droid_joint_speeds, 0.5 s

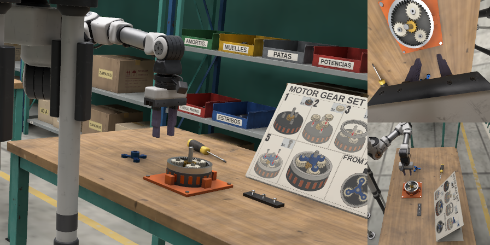R joints -23 107 78 139 70 85 -2, 437 -237 125, 0 -1 -100, -91 41 -1, 40. Torso joints 635. Base. Camera -1023 -893 464, 91 37 -19, 39 -92 9

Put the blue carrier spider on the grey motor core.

[-0.74, -0.23, 0.18, -0.03, 0.26, 0.06, 0.69, 0.63, 0.000, 0.000, 0.000, 0.000]
